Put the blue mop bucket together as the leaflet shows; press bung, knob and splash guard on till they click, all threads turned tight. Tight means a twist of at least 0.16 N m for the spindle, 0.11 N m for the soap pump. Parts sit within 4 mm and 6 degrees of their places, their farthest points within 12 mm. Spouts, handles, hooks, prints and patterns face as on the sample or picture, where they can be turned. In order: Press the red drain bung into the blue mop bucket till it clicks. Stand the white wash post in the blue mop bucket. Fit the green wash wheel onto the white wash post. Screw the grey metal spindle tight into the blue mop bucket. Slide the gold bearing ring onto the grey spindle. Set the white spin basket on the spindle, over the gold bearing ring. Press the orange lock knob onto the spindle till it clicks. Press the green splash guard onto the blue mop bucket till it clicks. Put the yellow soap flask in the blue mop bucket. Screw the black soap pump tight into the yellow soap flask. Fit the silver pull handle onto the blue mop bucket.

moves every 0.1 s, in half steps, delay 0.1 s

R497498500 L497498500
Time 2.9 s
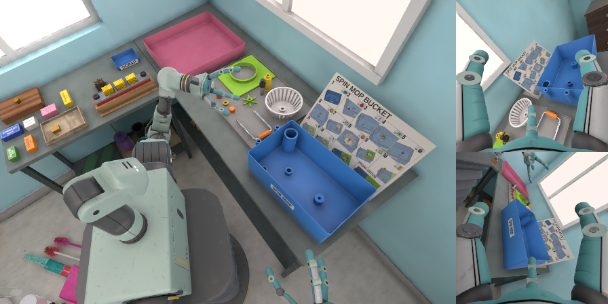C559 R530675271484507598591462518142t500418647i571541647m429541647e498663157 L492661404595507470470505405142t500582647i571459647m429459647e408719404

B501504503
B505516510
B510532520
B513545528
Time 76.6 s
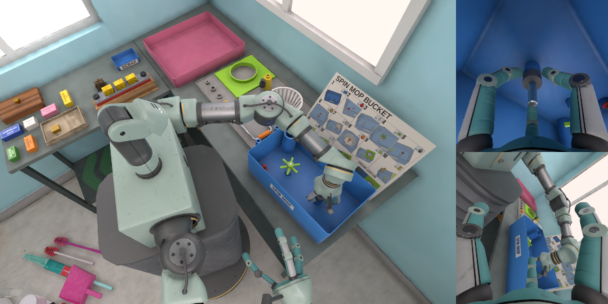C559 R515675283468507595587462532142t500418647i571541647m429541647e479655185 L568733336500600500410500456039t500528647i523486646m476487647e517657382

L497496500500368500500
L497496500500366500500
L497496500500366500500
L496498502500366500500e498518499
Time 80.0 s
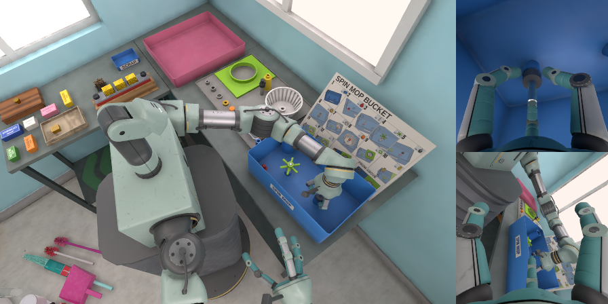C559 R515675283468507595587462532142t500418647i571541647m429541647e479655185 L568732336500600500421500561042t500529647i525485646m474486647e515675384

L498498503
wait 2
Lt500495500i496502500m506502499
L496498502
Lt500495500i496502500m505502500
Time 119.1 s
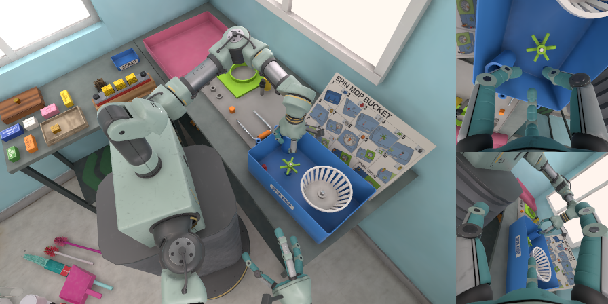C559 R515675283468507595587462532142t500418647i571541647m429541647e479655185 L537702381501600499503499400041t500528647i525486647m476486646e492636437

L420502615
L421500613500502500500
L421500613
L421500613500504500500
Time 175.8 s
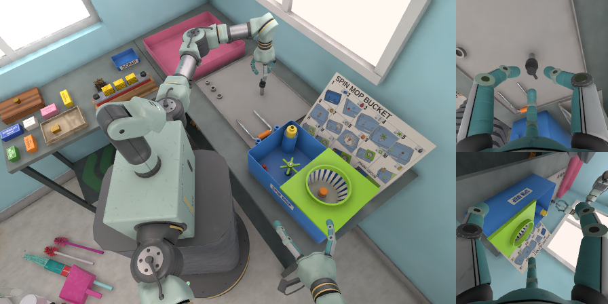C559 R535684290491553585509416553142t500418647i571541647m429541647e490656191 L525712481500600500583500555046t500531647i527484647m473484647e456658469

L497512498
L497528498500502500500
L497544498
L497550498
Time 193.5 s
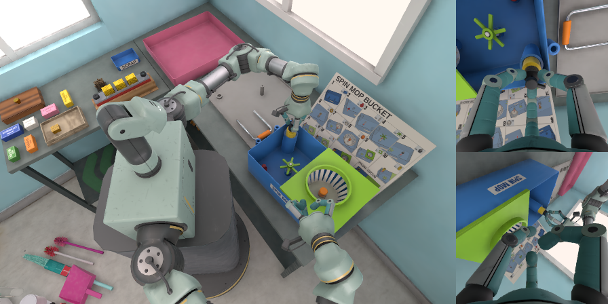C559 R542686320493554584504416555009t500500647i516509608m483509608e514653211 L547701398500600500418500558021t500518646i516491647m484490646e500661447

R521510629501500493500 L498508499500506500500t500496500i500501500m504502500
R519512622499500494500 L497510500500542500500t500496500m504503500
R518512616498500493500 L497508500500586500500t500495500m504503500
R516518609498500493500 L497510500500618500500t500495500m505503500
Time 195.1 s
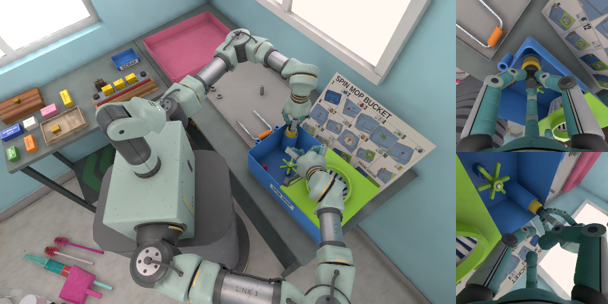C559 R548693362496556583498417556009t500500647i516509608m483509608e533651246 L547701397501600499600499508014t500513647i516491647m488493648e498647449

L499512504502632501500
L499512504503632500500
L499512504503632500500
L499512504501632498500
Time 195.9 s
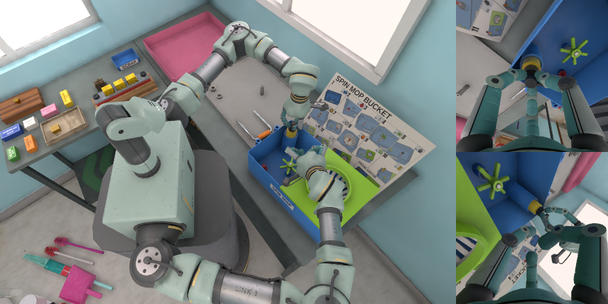C559 R548693362496556583498417556009t500500647i516509608m483509608e533651246 L547701397500600500509500400014t500513647i516491647m488494648e497640448

L500512500501632498500
L500512500501632498500
L500512500500632500500
L500512500500634500500
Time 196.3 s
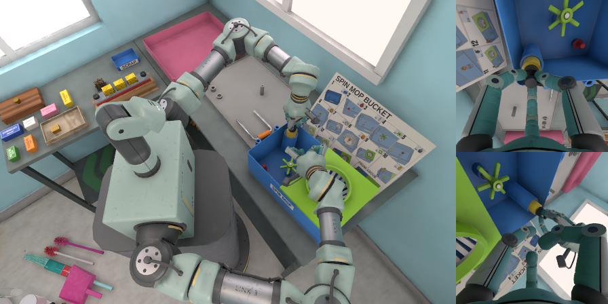C559 R548693362496556583498417556009t500500647i516509608m483509608e533651246 L547701398500600500444500417014t500513647i516491647m488493648e497638447

L500512500500626500500
L498512499500590500500
hold
L498512499500516500500
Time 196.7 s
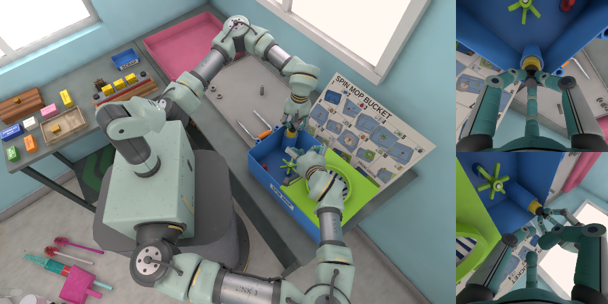C559 R548693362496556583498417556009t500500647i516509608m483509608e533651246 L547701398500600500403500475014t500513647i516491647m488493648e497635447

hold
hold
hold
hold
hold
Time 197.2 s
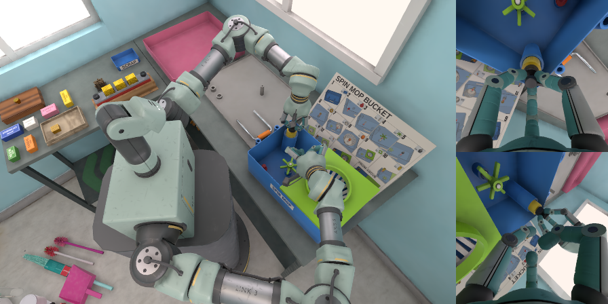C559 R548693362496556583498417556009t500500647i516509608m483509608e533651246 L547701398501600501402501481014t500513647i516491647m488493648e497635447

R501498498
hold
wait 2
R497508510 L498510499m515509492
R496518525 L498506499t500495496i493504495m509505494
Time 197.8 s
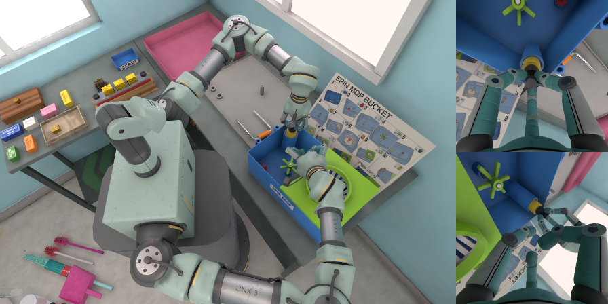C559 R549693362496556583498417556009t500500647i516509608m483509608e533652246 L547701398501600501402501481014t500513647i516491647m488493648e497635447

R495526539 L498504499t500507499i502499498m496498498
R497530546 L498502499t500514500i508495500m488493499
R496530550 L496498499t500516501i509494501m486491500
R494532549 L496496499500492500500t500515501
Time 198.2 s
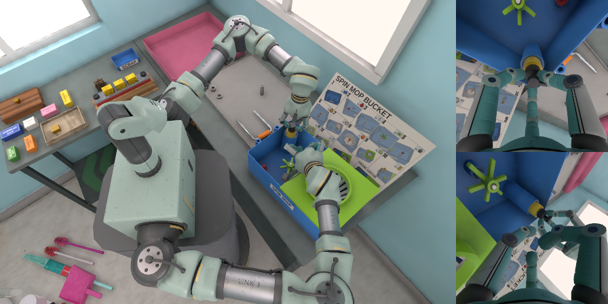C559 R549699370496556583498417556009t500500647i516509608m483509608e535654254 L547702398500600500402500481033t500525647i522487647m479488646e497635447

R494532549 L496496499500456500500t500507500m495497500
R493532548 L497496498500412500500t500501500
R494528543 L498498496500380500500t500498500
R496522535 L500496497500368500500
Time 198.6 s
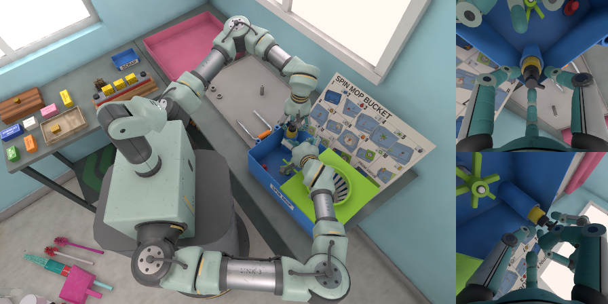C559 R548705379496556583498417556009t500500647i516509608m483509608e536657262 L547702398500600500417500444043t500531647i525485647m475485647e497637447

R497512520 L498498499500366500500
L497496498500364500500t500499500
L497496498501364498500
R496498499 L497496498501364498500
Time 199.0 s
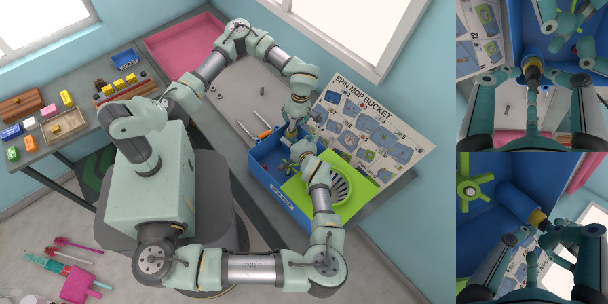C559 R548707382496556583498417556009t500500647i516509608m483509608e536658265 L547702398500600500483500401042t500529647i525485647m475485647e497640448

L498496496501366498500
L497498498500366500500
L498498499500364500500
L498498499500364500500
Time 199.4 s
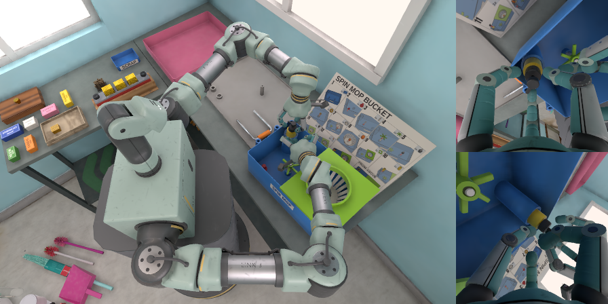C559 R548707382496556583498417556009t500500647i516509608m483509608e536658266 L547702398500600500559500420042t500529647i525485647m475485647e498643448

L497496498500364500500
L497496498500366500500
L497496498500366500500
L498498499501366498500
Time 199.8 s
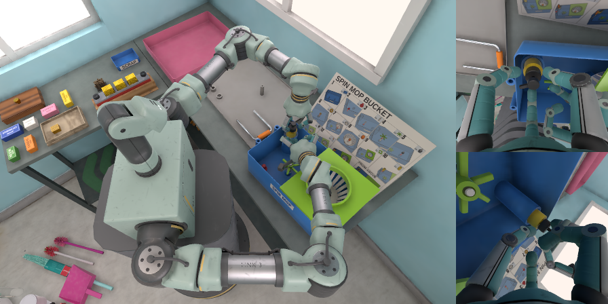C559 R548707382496556583498417556009t500500647i516509608m483509608e536658266 L547701398500600500599500487042t500529647i525485647m475485647e498646449

L497498498500364500500
L497498498500364500500
L498498496500364500500
L500496497502364501500
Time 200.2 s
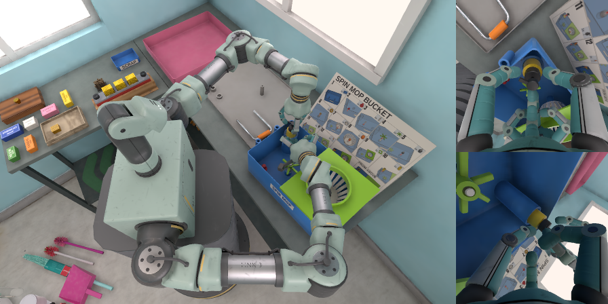C559 R548707382496556583498417556009t500500647i516509608m483509608e536658266 L547702398500600500578500563042t500529647i525485647m475485647e498651449

L500496497502366501500
L498496499500372500500
L497498498500410500500
hold
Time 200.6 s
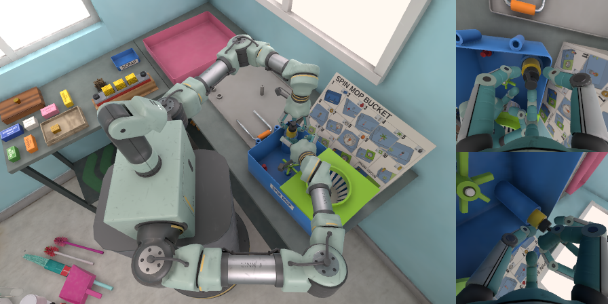C559 R548707382496556583498417556009t500500647i516509608m483509608e536658266 L547701398500600500514500599042t500529647i525485647m475485647e499654448

L497498498500486500500
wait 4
R495496496 L498496496
hold
hold
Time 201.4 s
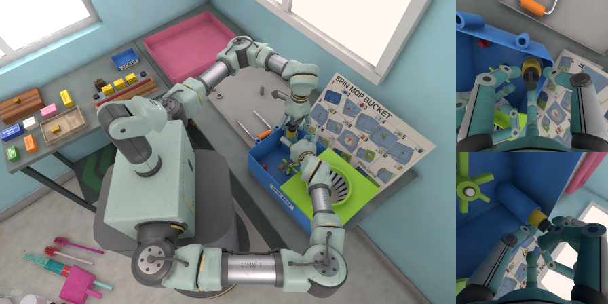C559 R548707382496556583498417556009t500500647i516509608m483509608e536658266 L547702398500600500508500600042t500529647i525485647m475485647e499655448

hold
L498498496t500496500i496503500m504502500
Lt500495500i495503500
Lt500495500i495503500m504502500
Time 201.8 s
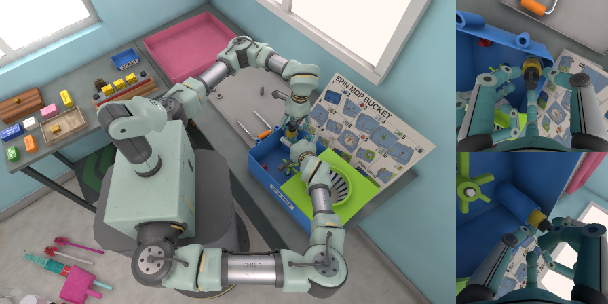C559 R548707382496556583498417556009t500500647i516509608m483509608e536658265 L547702398500600500508500600036t500526647i523487647m477487647e500655448

Lt500495500i495503499m504502500
Lt500495500i495503500m504502500
R496498499 Lt500495500i495503500m504503500
R495502509 Lt500495500i495502500m504503500
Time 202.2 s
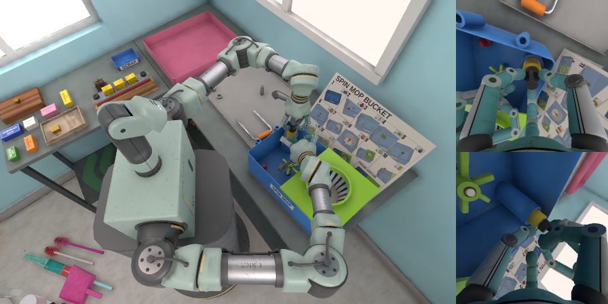C559 R548707382496556583498417556009t500500647i516509608m483509608e536658265 L547702397500600500508500600024t500520647i517490647m481489647e500655448

R495508519 L497498498t500495500i495503500m504503500
R494514531 L497502498t500495500i495503500m505502500
R494518536 L497508498t500495500i499501500m505502500
R494516536 L498514499t500495500i500500499m505503500
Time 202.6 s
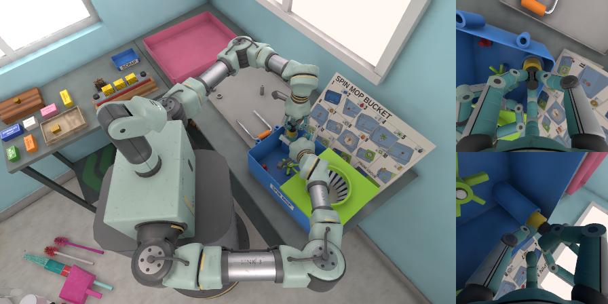C559 R547709385496556583498417556009t500500647i516509608m483509608e537659268 L547702397500600500508500600017t500515647i514492648m484491647e500655448

R496514530 L498518499502508501500t500494499m506503499
R496508518 L498520499502544501500t500493499m506504499
L497520498500588503500t500498499m506504499
L498520496500620503500m506505499
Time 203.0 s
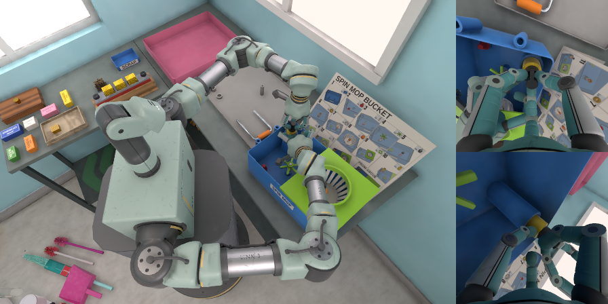C559 R547711389496556583498417556009t500500646i516509608m483509608e536662274 L547701397501600500529499596015t500514648i515492647m487491648e499654448

L497520498500634503500m507505499
L497520498500636503500t500498499
L497520500500636503500m506505499
L497520500500636503500m506505499
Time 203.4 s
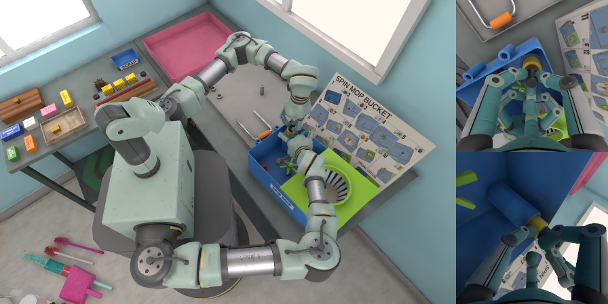C559 R547711390496556583498417556010t500501646i516509608m483509608e536662274 L547702397501600500588499547015t500515647i517493647m490492648e499650448

L498520503500636503500i498499500m506506499
L498520503502636501500i496499499m503504498
Rt500499501 L499520504502636501500t500494498i492503497m507506496
L500520503502636501500t500491496i488506495m511509493
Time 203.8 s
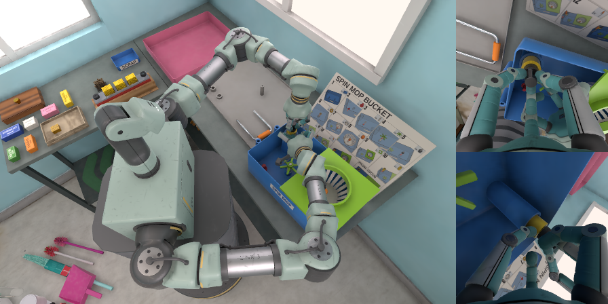C559 R547711390497556583498417556010t500501646i516509608m483509608e536662274 L547702397500600500595500469015t500514647i517490647m490492648e498646448

L500520503502636501500t500490495i486508493m514510491
L500520503500636500500m514509492
L500520503500638500500
L502520501500638500500t500492496
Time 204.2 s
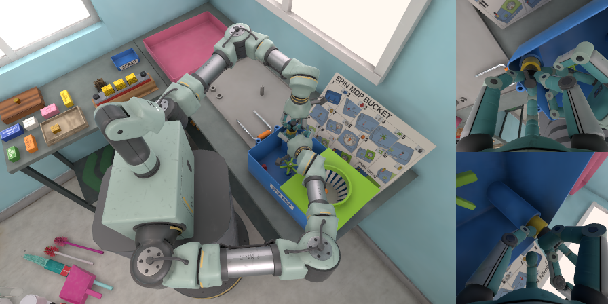C559 R547711390496556583498417556010t500500647i516509608m483509608e536662274 L547702397500600500545500410015t500512646i514486647m487495648e498642448

L500518500500638500500
L500518500500638500500
L500518500500638500500
R499498507501500498500 L500518500500638500500
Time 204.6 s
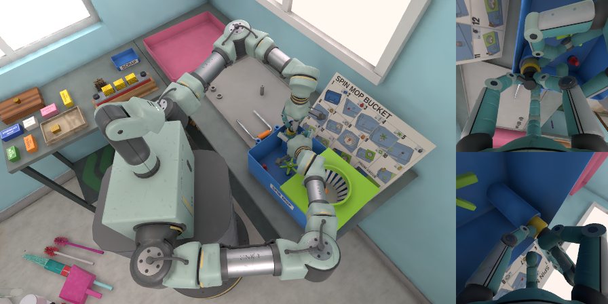C559 R547711389496556583498417556010t500499647i516509608m483509608e536662274 L547702397500600501476501403016t500511645i511483646m484500647e498640447

L500518500500630500500
L500518500500594500500
Rt500502499
hold
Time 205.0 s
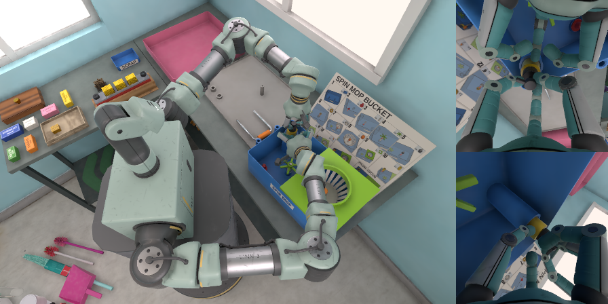C559 R546711390496556583498417556011t500498648i516509608m483509608e536662274 L547702397500600500421500438016t500511645i508480645m484502647e498637447

Rt500503498
hold
R505496504t500504498 L500516497500504500500i495515496m518502493
R505486491 L500512497t500499499i499513497m513499495
R505476474 L500506497t500510501i508508500m500492499
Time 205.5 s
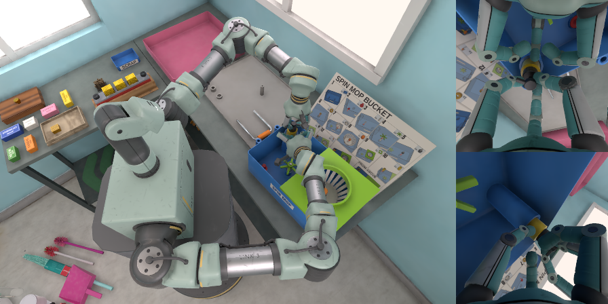C559 R546711389496556583498417556010t500499647i516509608m483509608e536662274 L547702397500600500419500441016t500512645i508481645m484502647e498637447

R503466457t500504498 L500500497t500516502i515503501m491486500
R500462442t500500501 L498494496t500517502i515501501m488484500
R498458438t500498501 Lt500516502i514500501m489486500
R497456436 L494492495501494498500t500508501i506500501m496493500
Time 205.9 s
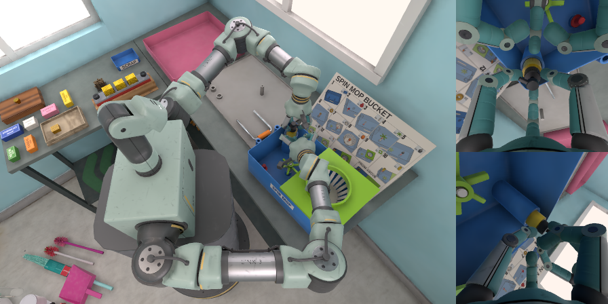C559 R548706381497556583498417556010t500501646i516509608m483509608e536657265 L547702397500600500419500442041t500529646i524485646m475488646e498637447

R495458438 L494494498501458498500t500501500m500498500
R497458439 L497494500500418500500t500498500i499500500
R500460439 L497496500500386500500t500497500
R500460439 L500496500500382500500
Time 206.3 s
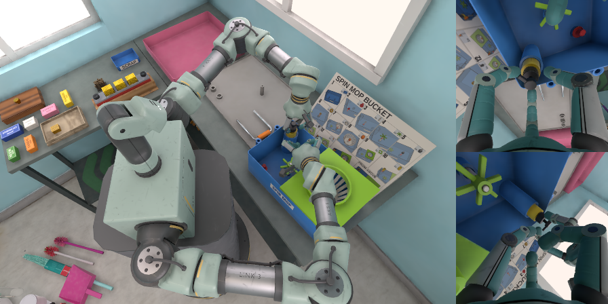C559 R548699371497556583498417556009t500500647i516509608m483509608e535653254 L547702397500600500446500416043t500530646i526485647m475485646e497638447

R501464444 L498496499500414500500
R497468452
R496480469 L497496498501486498500
R497488485
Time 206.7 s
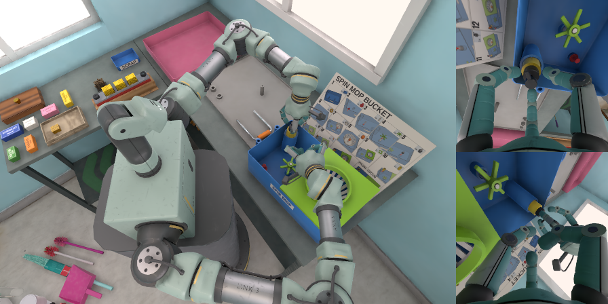C559 R548693362497556583498417556009t500500647i516509608m483509608e533651246 L547701397500600500481500402042t500529647i525485647m475485646e497639448

hold
hold
hold
R496492482 L500498497500492500500t500496500i497502500m503501501
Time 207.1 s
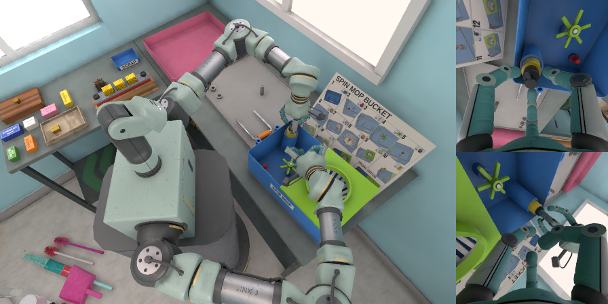C559 R548693362497556583498417556009t500500647i516509608m483509608e533651246 L547701397500600500481501402042t500529647i525485647m475485646e497639447

R495484461 L500500497500486500500t500495500i496503500m503502501
R492478430500500503500 L498500499500486500500t500495500i496503500m504502500
R487476410502500504500 Lt500495500i496502500m505503500
R483478395501500506500 L498498499t500495500i496502500m505503500
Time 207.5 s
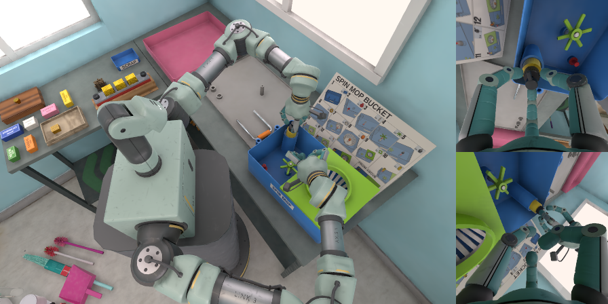C559 R547690353496556583499417556009t500500647i516509608m483509608e530651236 L547702398500600500488500401032t500523647i521488647m479488647e498640447

R480480390502500504500 Lt500495500i496502500m504503500
R478480383501500506500 Lt500495500i496502500m505503500
R475484376502500507500 Lt500495500i496503500m505503500
R473484372502500507500 Lt500495500i496503500m505503500
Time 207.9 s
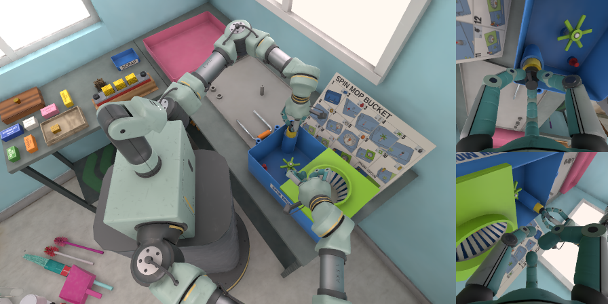C559 R544687333495555583502416555009t500500647i516509608m483509608e520652219 L547702397500600500488500401020t500517647i516491647m484491647e498640447

R470486370502500507500 Lt500500499i495503500m501500500
R470486370501500506500 Lt500498499i498501499m503502498
R472488371501500506500 Lt500494498i493504497m508505496
R471490375502500507500 L497504500t500492497i491505495m511506495
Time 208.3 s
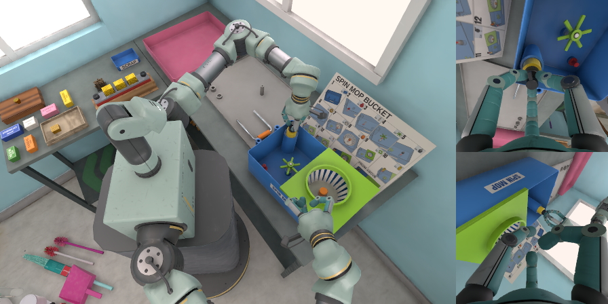C559 R540685310493554584505416554009t500500647i516509608m483509608e505655202 L547702397500600500488500401015t500514646i514492647m485492647e498640447

R472490381502500507500 L497506500500504500500i492504496m510505496
R476490402501500506500 L497506500500530500500i491505495m511506495
R483492425 L497506500500558500500t500492496i490506494m512507494
R489494459500500503500 L497506500500580500500i489506494m513507494
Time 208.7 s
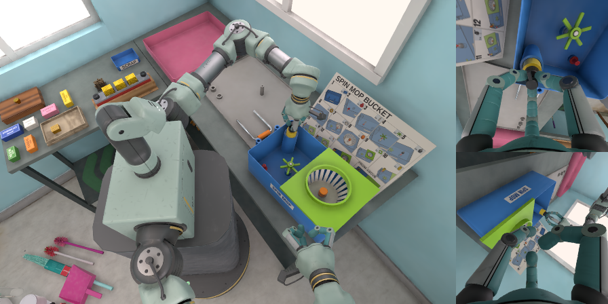C559 R535684292492553585508416553009t500500647i516509608m483509608e491656192 L547702397500600501474501403015t500513646i514492647m486492647e498639447

L499506502499582502500
L499506502499560502500
L499506502499532502500
L497506500500512500500
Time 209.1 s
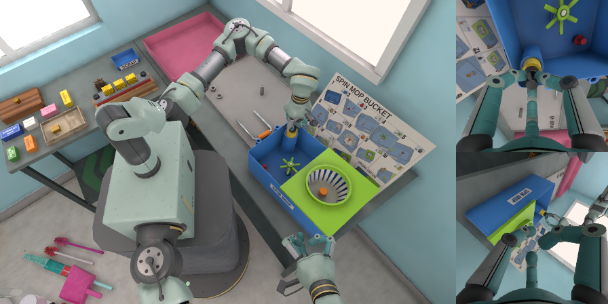C559 R535684290492552585509416553009t500500647i516509608m483509608e489656191 L547702397500600500441500419015t500514646i514492647m485492647e498638447

hold
hold
hold
hold
